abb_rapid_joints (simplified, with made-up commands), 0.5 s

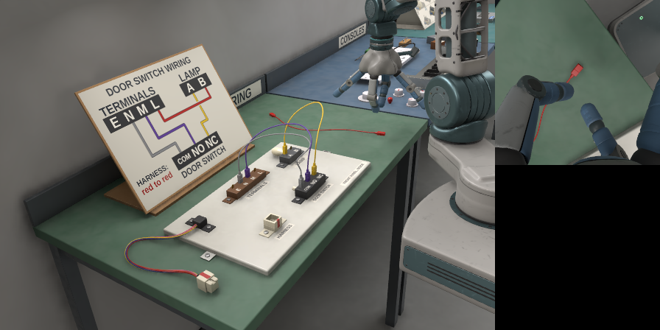R joints 39 -12 3 118 1 58 -130, 469 -250 96, 0 -1 -100, -21 98 -1, 20, tips 0 -20 157, 124 0 138, 0 19 157, -124 0 138. Torso joints 557. Base. Camera -187 862 601, 65 -60 -47, -70 -71 -8
MoveAbsJ [38.7,-11.8,3.3,118.5,0.9,57.8,-129.8], v10, fine, tool0;
g_MoveTo 20.0;
Set_thumb [0.0,-19.7,157.3];
Set_index [124.0,0.0,137.8];
Set_middle [0.0,19.3,157.2];
Set_ring [-124.4,0.0,137.8];
Set_torso [557.0];
Set_base [0.0,0.0,0.0];

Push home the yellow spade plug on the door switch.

MoveAbsJ [25.0,-1.8,-10.2,119.7,0.7,70.9,-75.3], v200, fine, tool0;
g_MoveTo 19.9;
Set_middle [0.0,19.2,157.3];
Set_ring [-124.4,0.0,137.9];
Set_base [-0.1,0.0,0.0];
